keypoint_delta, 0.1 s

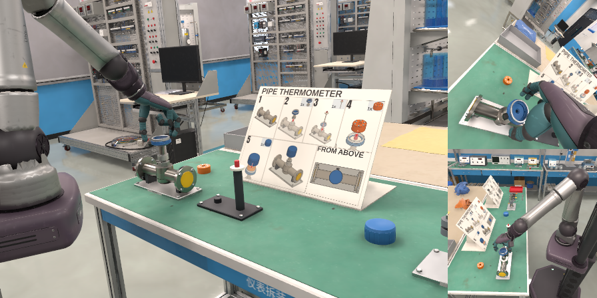R -208 248 1156, -1 100 -2, 83 2 56, 73, tips 15 3 125, 24 91 125, 6 91 126, -10 40 66, -22 39 59. Base. Camera 1214, -2 26 97, 100 8 0

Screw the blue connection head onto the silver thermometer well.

R500498498518502479487500527t500500500i500500500m500500500r500500500l500500499 B500500500
